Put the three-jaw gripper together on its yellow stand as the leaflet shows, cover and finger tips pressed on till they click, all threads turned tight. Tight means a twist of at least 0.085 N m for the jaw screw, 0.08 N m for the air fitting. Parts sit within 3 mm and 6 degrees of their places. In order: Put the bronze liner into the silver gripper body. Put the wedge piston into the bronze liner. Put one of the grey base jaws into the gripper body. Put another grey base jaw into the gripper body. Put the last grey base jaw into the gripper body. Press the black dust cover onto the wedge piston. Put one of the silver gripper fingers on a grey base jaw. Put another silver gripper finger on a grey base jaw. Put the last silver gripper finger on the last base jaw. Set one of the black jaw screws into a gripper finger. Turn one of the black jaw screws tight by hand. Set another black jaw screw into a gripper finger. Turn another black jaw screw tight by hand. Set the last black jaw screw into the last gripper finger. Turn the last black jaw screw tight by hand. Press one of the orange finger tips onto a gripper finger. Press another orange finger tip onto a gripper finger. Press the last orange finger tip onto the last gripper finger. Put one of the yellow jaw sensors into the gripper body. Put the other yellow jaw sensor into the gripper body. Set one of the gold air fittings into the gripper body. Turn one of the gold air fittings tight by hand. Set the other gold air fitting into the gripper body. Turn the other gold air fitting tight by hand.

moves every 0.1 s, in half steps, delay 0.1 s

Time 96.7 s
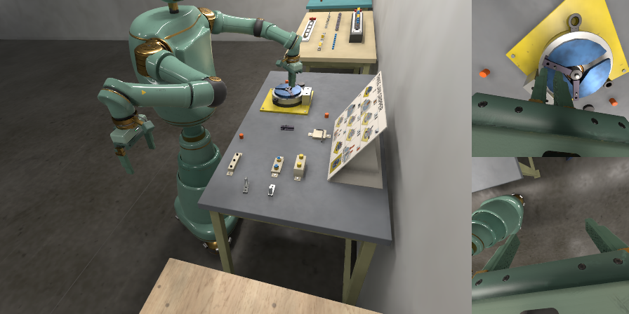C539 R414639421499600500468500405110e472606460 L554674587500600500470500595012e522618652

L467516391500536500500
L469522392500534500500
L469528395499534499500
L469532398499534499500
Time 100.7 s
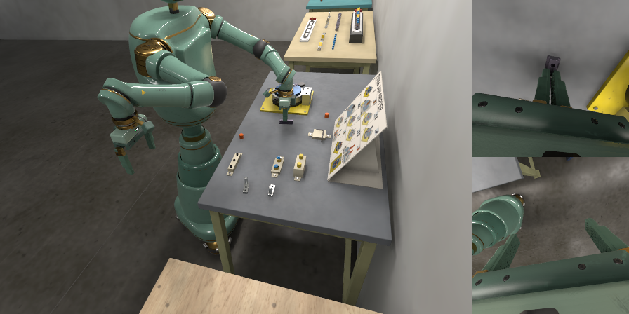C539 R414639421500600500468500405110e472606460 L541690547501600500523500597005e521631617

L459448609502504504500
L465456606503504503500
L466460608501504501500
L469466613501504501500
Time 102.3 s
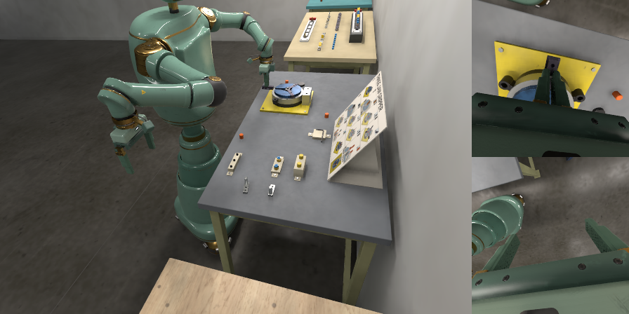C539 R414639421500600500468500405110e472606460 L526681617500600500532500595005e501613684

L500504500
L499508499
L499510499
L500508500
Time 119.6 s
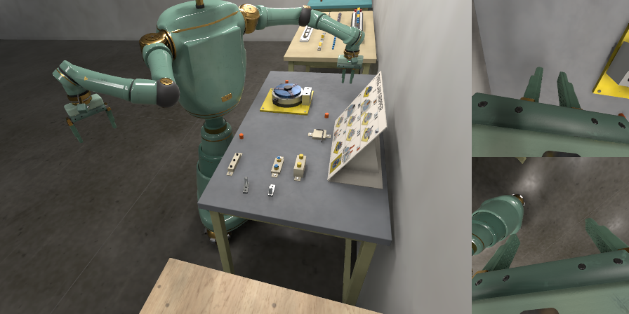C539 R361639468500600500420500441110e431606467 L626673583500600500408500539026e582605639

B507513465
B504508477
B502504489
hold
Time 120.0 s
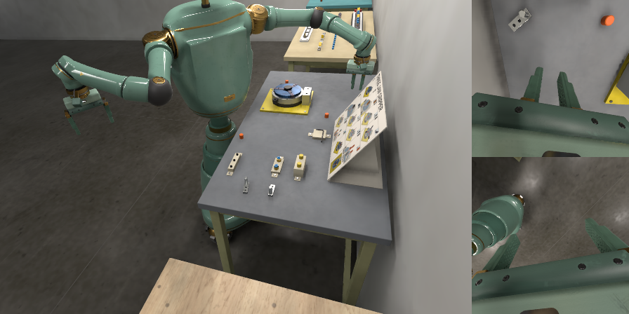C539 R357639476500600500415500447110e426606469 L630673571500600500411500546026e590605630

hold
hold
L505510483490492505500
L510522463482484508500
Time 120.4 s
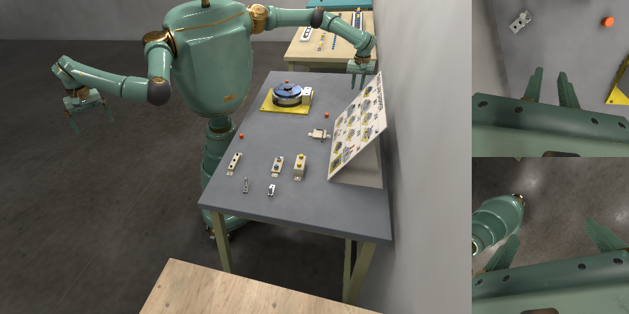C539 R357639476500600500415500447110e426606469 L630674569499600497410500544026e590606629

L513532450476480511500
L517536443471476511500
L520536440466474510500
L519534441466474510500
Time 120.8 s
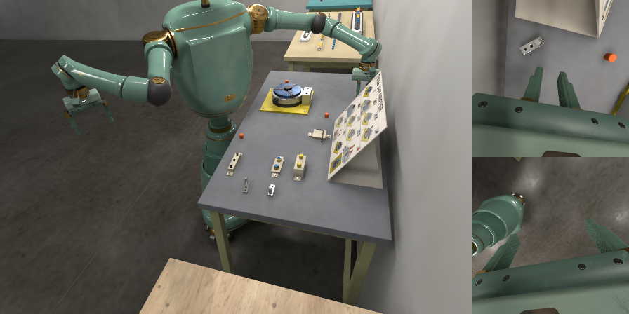C539 R357639476500600500415500447110e426606469 L634682557493597476404500528026e590612623

L518530448471476505500
L515524460476480502500
L510514477486488501500
L502504491494496500500
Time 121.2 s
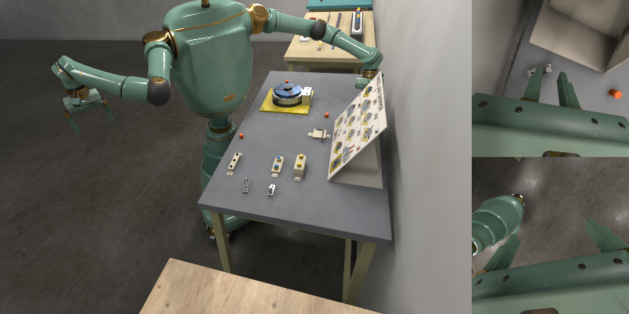C539 R357639476500600500415500447110e426606469 L637687549494591459401500515026e590616619

L500498500
hold
L500502500
L500516497500502500500
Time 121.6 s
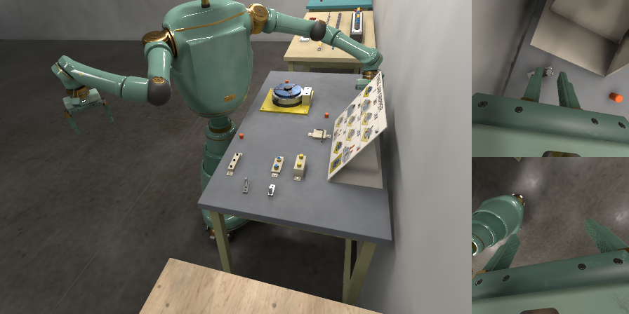C539 R357639476500600500415500447110e426606469 L637687548494591458401500514026e589617618

L498532496
L498536496
L500530497
L498522496
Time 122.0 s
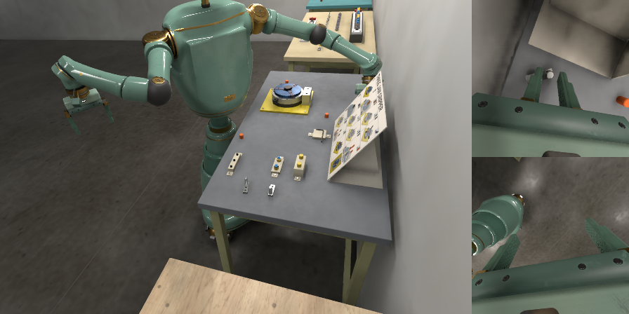C539 R357639476500600500415500447110e426606469 L637694547493591458401500515026e588621615

L499514499
L500508500
L500506500
hold
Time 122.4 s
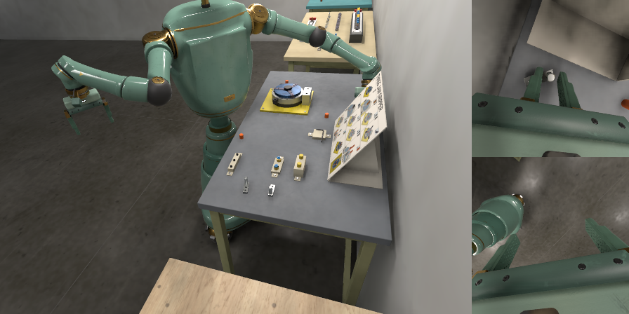C539 R357639476500600500415500447110e426606469 L637697547494591458401500515026e588622613

hold
L500498500499500499474
hold
L499498501500500500500
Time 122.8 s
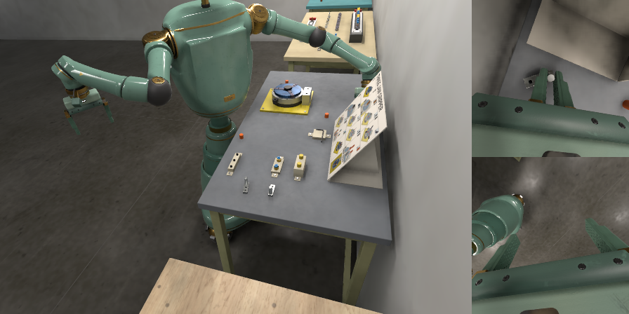C539 R357639476500600500415500447110e426606469 L637697547494590458401500515012e588622613

hold
L500498500
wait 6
L499498499
hold
hold
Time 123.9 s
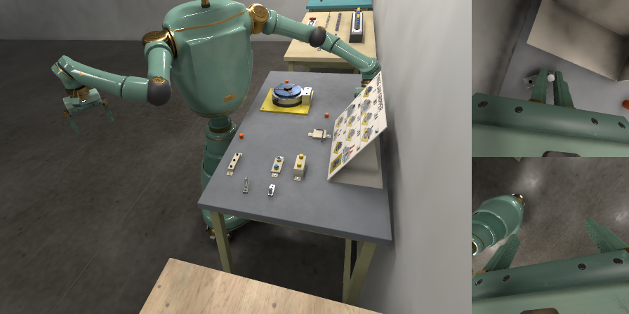C539 R357639476500600500415500447110e426606469 L637697546494591458401500515012e588622613

hold
L501470514500502500500
L500442533
L500424557500504500500
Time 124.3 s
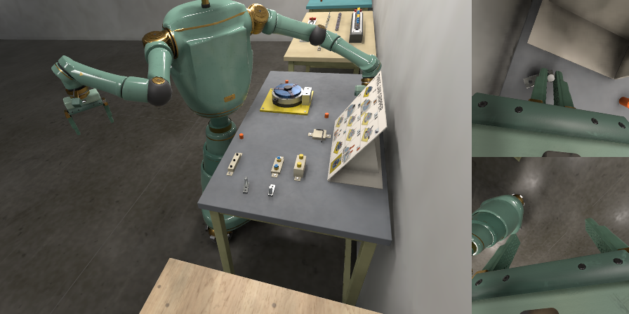C539 R357639475499600500415500447110e426606469 L637691550494591458401501515012e589619619

L497420574500506500500
L498422585499508501500
L498428591500508503500
L497436586500506503500
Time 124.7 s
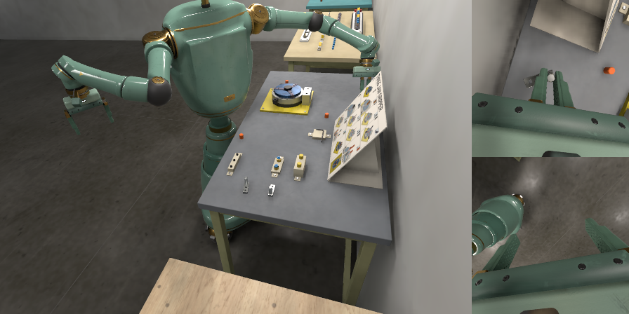C539 R357639476500600500415500447110e426606469 L636674567492591458402501520012e588606636

L496446578501506501500
L497458562
L498470547
L500484527500502500500
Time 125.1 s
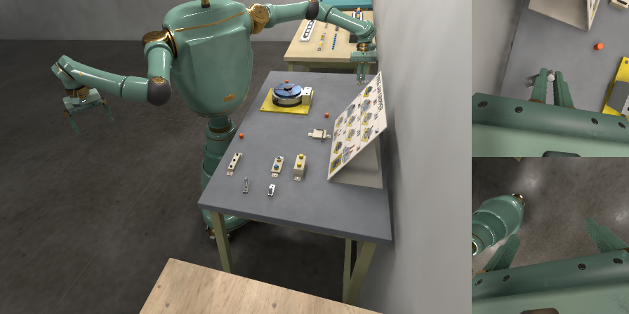C539 R357639476500600500415500447110e426606469 L636666580491591459403500522012e585598644

hold
hold
hold
hold
B501496503
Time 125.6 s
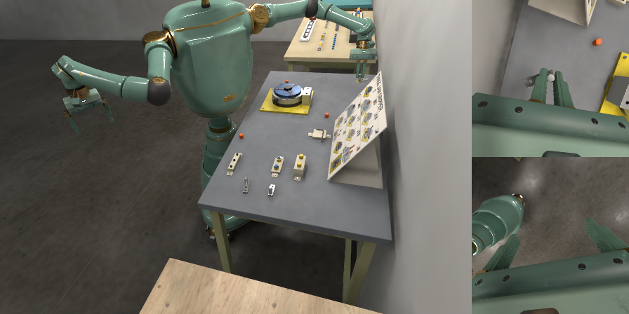C539 R357639476499600500415500447110e426606469 L636665582491591459403500523012e584596646

B502488509
B503480515
B504472521
B505464527
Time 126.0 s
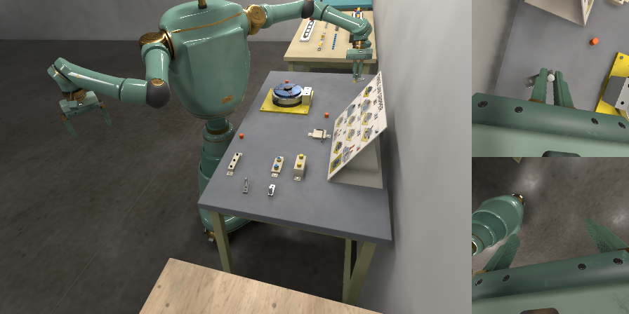C539 R356638466499600500418499443110e425606462 L630665584492591459402500519012e575596646

B507457533
B508452537
B509447541
B510444544
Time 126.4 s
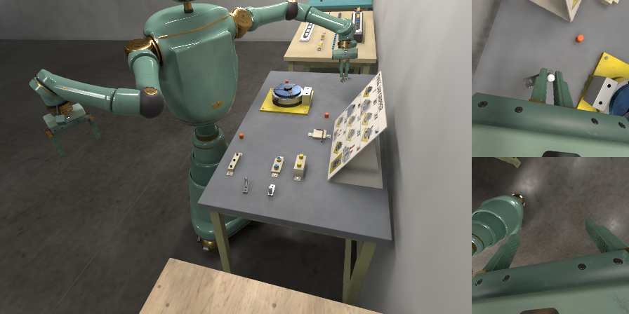C539 R354638445499600500423500436110e424606450 L616665589496591458400500509012e559596645

B511441546
B511439547
B510440546
B510441545
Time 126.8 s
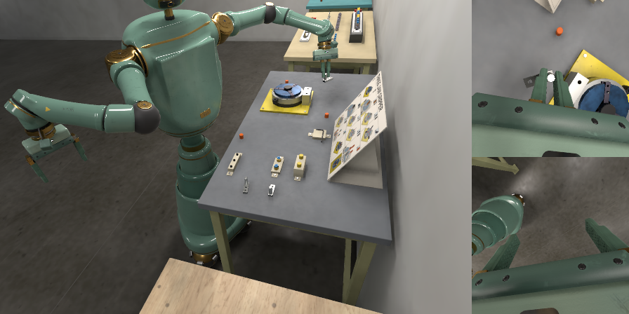C539 R356639413499600500433500425110e424606428 L595665592503591458400500495012e531596641

B510443544
B509447541
B508452537
B507458533
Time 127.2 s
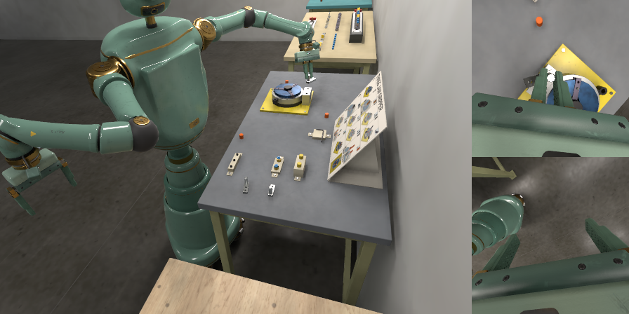C539 R362639383499600500444500417110e428606408 L575665593508591459402501482012e505596632

B506464528
B504471522
B503479516
B502488509
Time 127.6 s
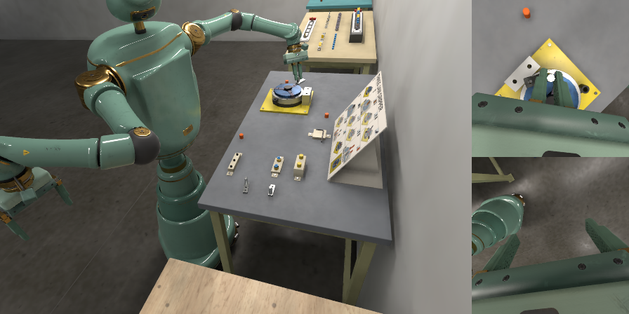C539 R367639366499600500450500413110e431606395 L563665592511591460403501474012e489596625

hold
hold
hold
hold
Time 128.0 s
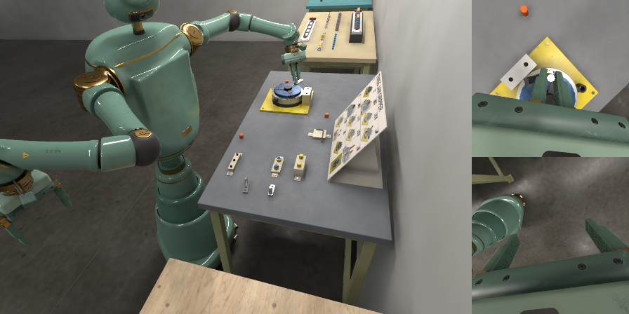C539 R368638365499600500451500413110e432606392 L562665592512591459404500473012e486596624

hold
hold
hold
L496506531500502500500
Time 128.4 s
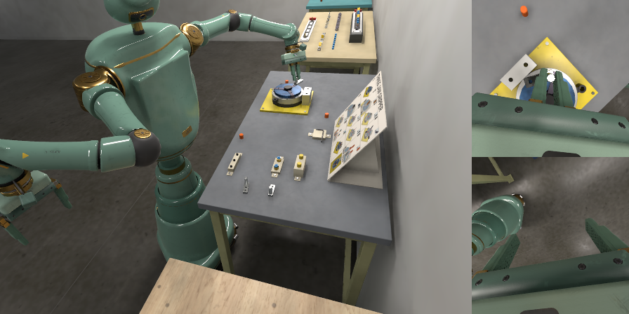C539 R368639365499600500451500413110e432606392 L562665592512591460404500473012e486596624

L493514561500504500500
L490524575500504500500
L489532577500504500500
L491532565500506500500
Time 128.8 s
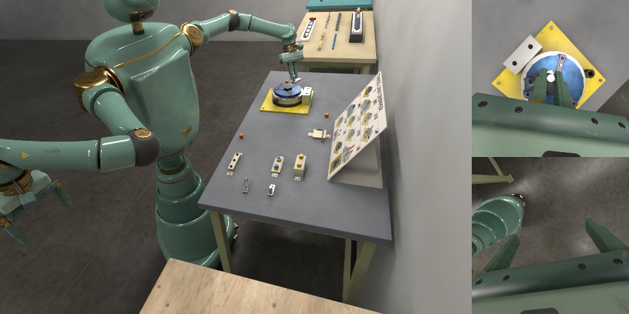C539 R368639365500600500451500413110e432606392 L560669605510591459403500476012e486597624

L495526547
L497514524
hold
hold
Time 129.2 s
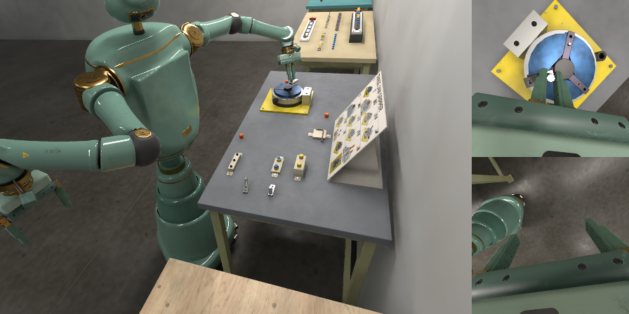C539 R368639365500600500451500413110e432606392 L559674613509590459402500478012e487600623

hold
L500500500
L499504499499500501500
L498508496
L500506497
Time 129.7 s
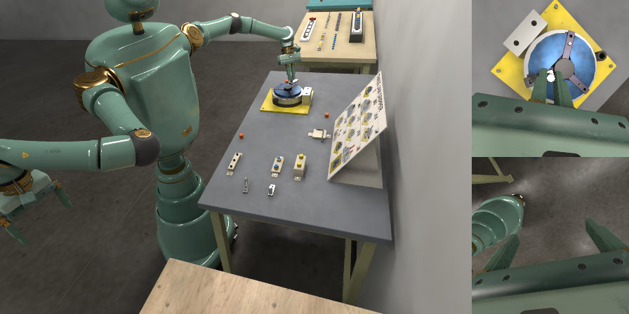C539 R368639365500600500451500413110e432606392 L559674613509590458402500478012e487600623

L499504499
L500504500
L500502500
L500502500
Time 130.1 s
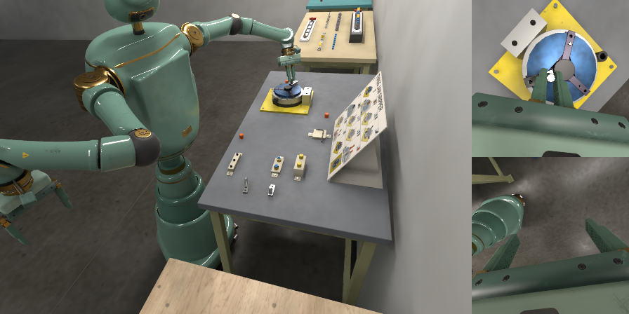C539 R368639365500600500451500413110e432606392 L559676613509590458402499478012e488601622

hold
L499504499
L499506499
L500506500
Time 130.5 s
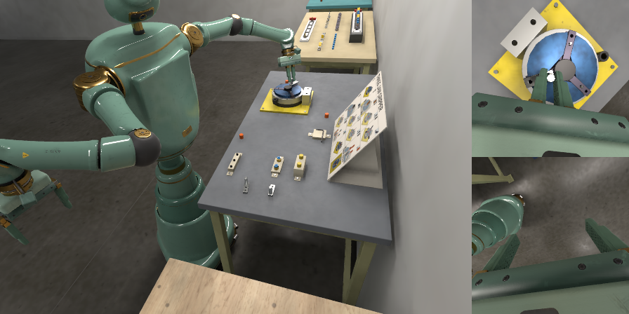C539 R368639365500600500451500413110e432606392 L559677613509590458402499478012e488601622

L499506501
L499504501
hold
hold
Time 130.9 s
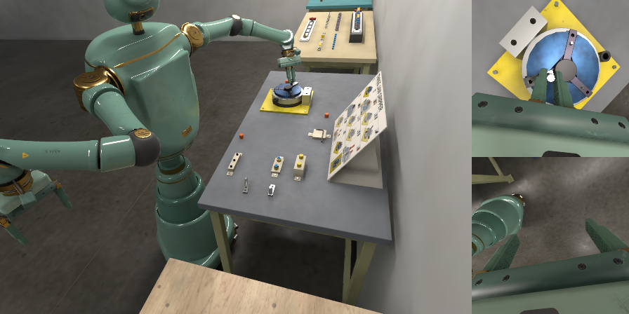C539 R368639365500600500451500413110e432606392 L559678613509590458402500478012e488602622

L500500500500500500500
hold
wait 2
L500500500500500500510
hold
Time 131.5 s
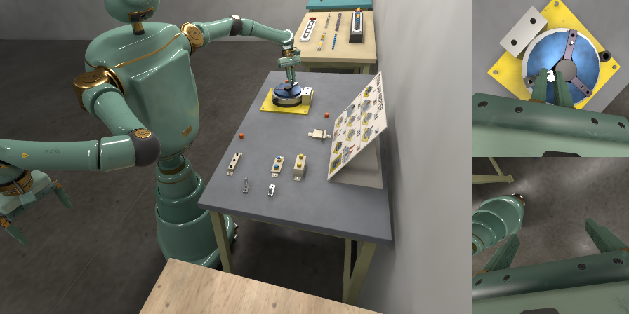C539 R368639365500600500451500413110e432606392 L559678613510590458402500478012e488602622

hold
hold
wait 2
L499464501
L497432494500502500514
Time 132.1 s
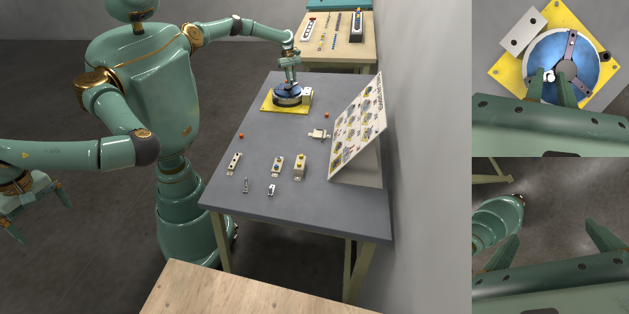C539 R368639365499600500451500413110e432606392 L559677612509590458402500478022e487600623

L487424461504506501500
L476434423509510502500
L469456398511512502500
L468476384510512504500
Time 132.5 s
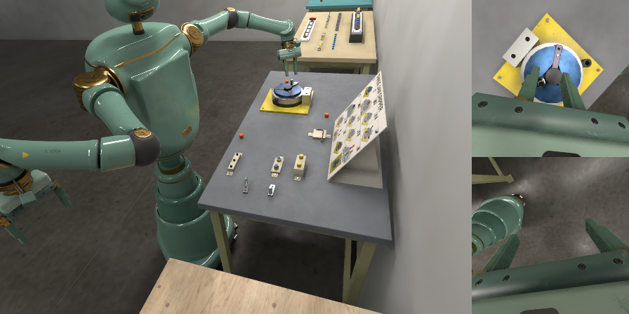C539 R368639365500600500451500413110e432606392 L556662601507592463401500483036e482591626

L467490380509510502500
L467498380507510501500
L465502378507510501500
L465506378507510501500
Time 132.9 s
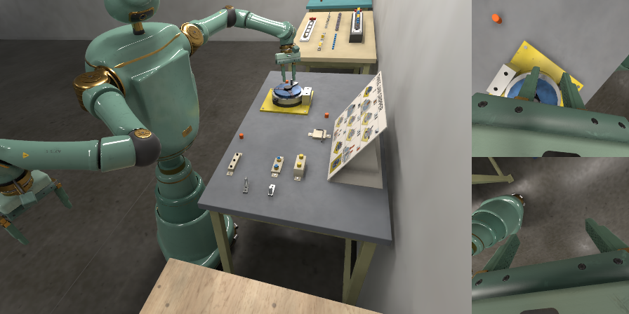C539 R368639365499600500451500413110e432606392 L549660575503595469400500491036e485595624

L467510380507510501500
L467510380507508501500
L467512380507508501500
L465514381506508500500e554552433
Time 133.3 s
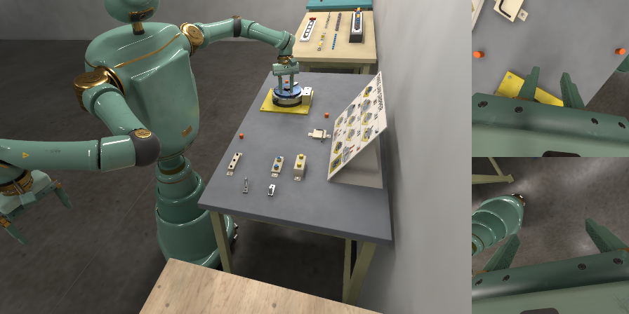C539 R368639365499600500451500413110e432606392 L542663548500597475400499498036e496608614

L467516383506508500500
L467516383508508500500
L465518381508508500500
L467518380506508500500
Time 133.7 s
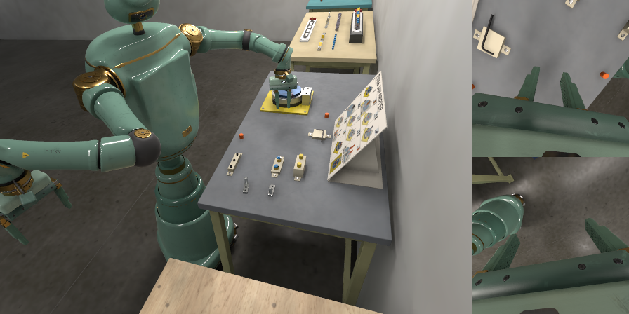C539 R368639365499600500451500413110e432606392 L536666525499598481400499503036e505616601

L467520383506508500500
L467522383507508498500
L467522383507508498500
L468524384507508498500
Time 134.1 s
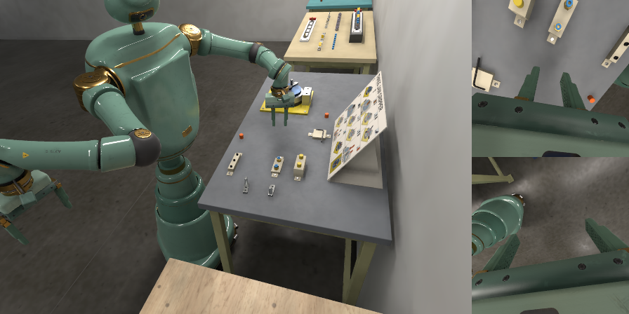C539 R368639365499600500451500413110e432606392 L529671498498599487400499510036e513623576

L467526385507508498500
L467528385506508497500
L468530384504508498500
L468532387506508500500
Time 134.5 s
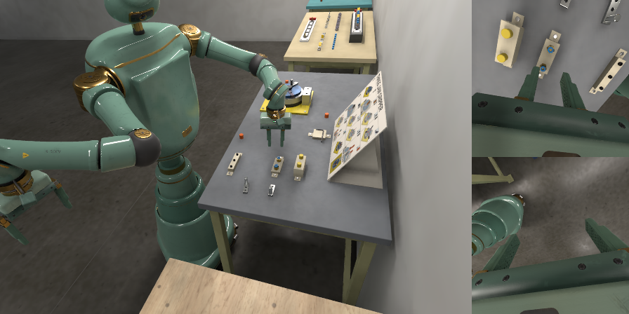C539 R368639365499600500451500413110e432606392 L522677469498600493401499517036e511626541

L470534397506508497500
L473532408506508497500
L480530427504506498500
L486526447501504499500
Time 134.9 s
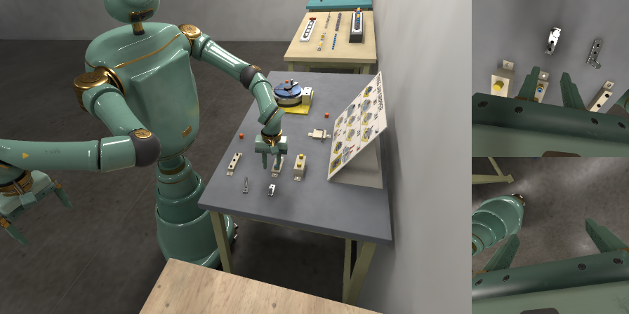C539 R368639364499600500451500413110e432606392 L516684447498600500403499522036e500625516

L493516472500502497500
L498506493
hold
hold
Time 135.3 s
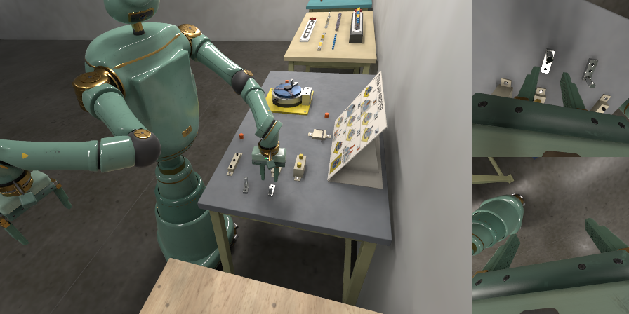C539 R368639365499600500451500413110e432606392 L514687441500600501403500524036e496625511

hold
hold
L501502501
hold
hold
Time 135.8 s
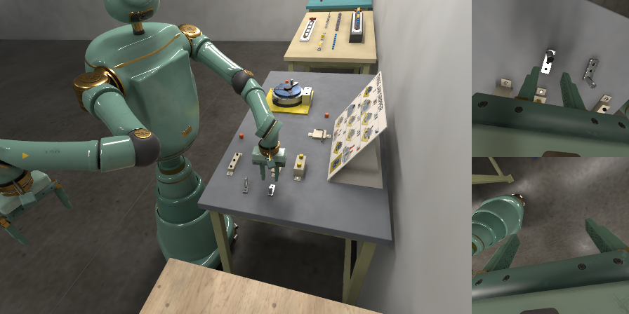C539 R368639365500600500451500413110e432606392 L515688442500600500403500524036e496625511

hold
L504512501500506500500
L507528501500510500500
L504542501499508501500
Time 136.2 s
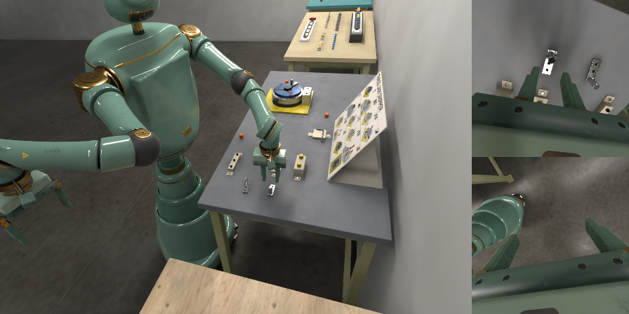C539 R368639365500600500451500413110e432606392 L515691442500600500404499527036e495626510

L500550500
L499546501
L499534501
L500520500
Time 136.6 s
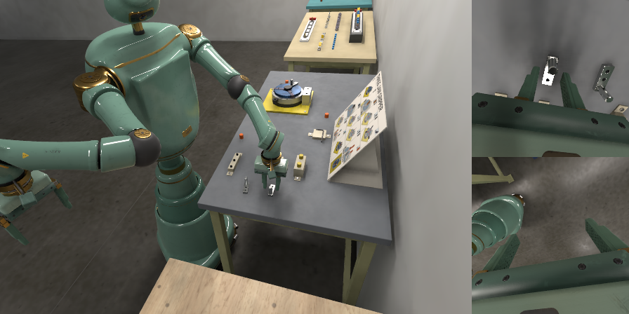C539 R368639365500600500451500413110e432606392 L516701442499600500404499529036e491628508

L500510500
hold
L500500500
L500500500501500499464
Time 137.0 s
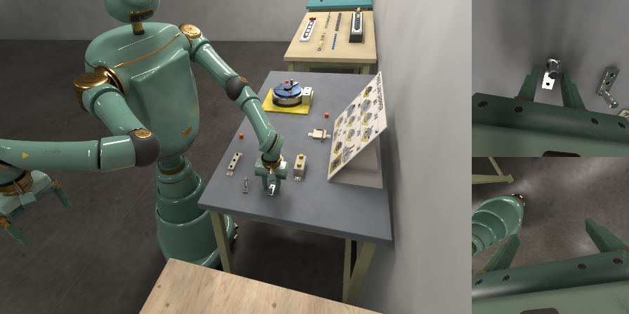C539 R368639365500600500451500413110e432606392 L516702442499600500404499529036e490629507

hold
hold
hold
L499498501
hold
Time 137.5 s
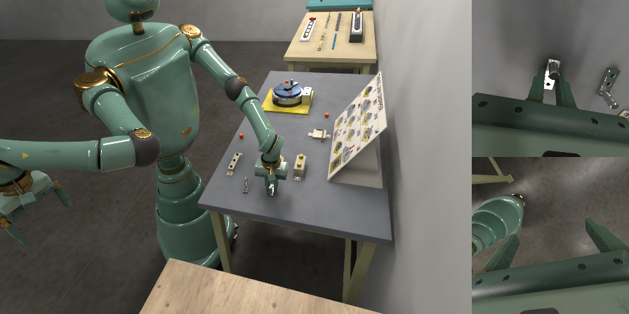C539 R368639365500600500451500413110e432606392 L516702442500600500404500529018e490628506

hold
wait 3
L499496501
hold
hold
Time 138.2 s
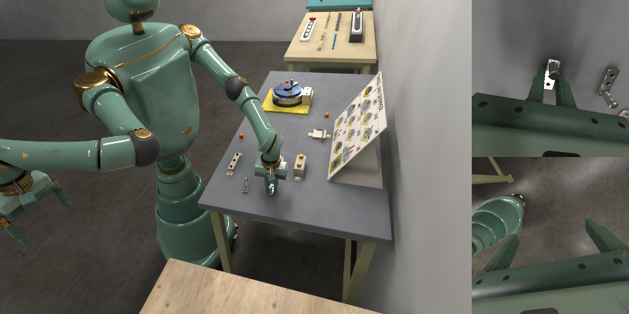C539 R368639365500600500451500413110e432606392 L515702442500600500404500529018e490629507

hold
hold
L500468500
L502440507497496500500
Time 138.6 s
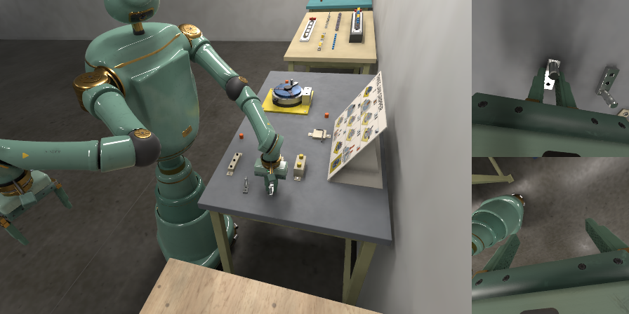C539 R368639364500600500451500413110e432606392 L515699442500600500404500529018e491628508

L507438542499480501500
L513450583501466501500
L517458605501460501500
L519462615501462501500
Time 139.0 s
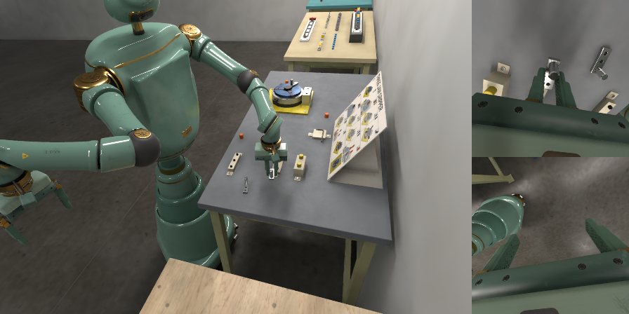C539 R368639365500600500451500413110e432606392 L518688457501600499400501508018e505630529

L519464621503464503500
L519466624503466503500
L519470624501468501500
L521474625501470501500
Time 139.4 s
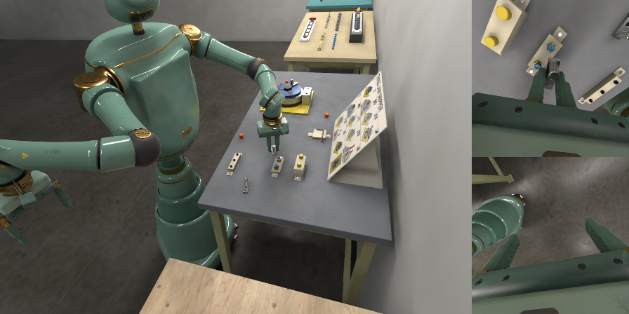C539 R368639365500600500451500413110e432606392 L522681483501600499402501482018e513628556

L520478627503470503500
L520480627503470503500
L520482627501470501500
L520484627501470501500
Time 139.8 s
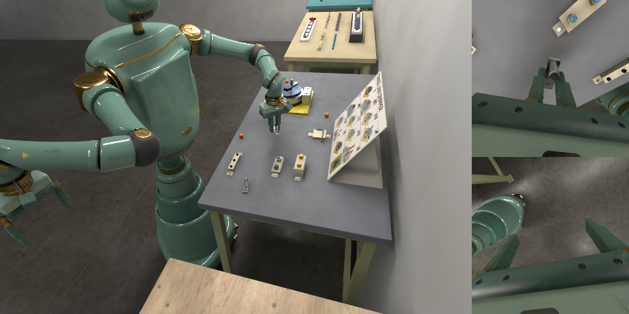C539 R368639365500600500451500413110e432606392 L526676511500600499408500460018e512621582

L520486627501470501500
L520486627501470501500
L520488627500472500500
L521490628500472500500
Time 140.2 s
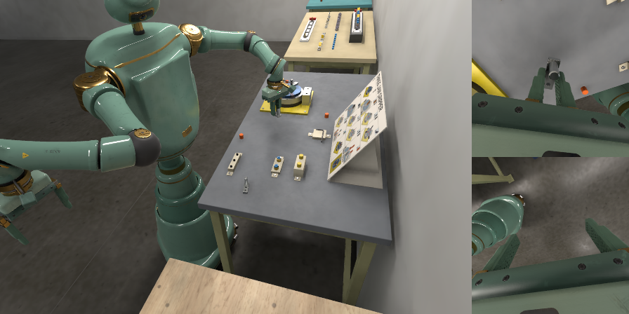C539 R368639365500600500451500413110e432606392 L530674535500600499418500443018e506615600

L521492628501472501500
L521494625501472501500
L521496625501470499500
L519498624501470499500
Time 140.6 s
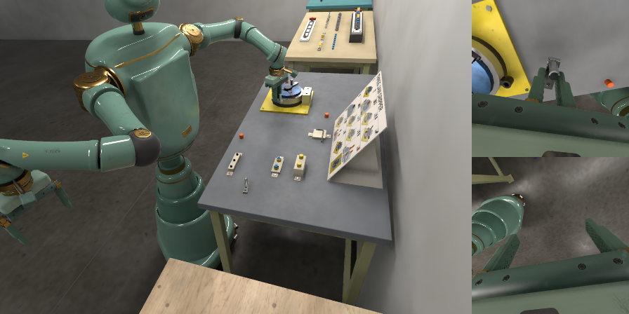C539 R368639365500600500451500413110e432606392 L534673563500600499432499427018e493604618

L518500625500472500500
L521504625500472500500
L521506622501470499500
L518512614503472500500
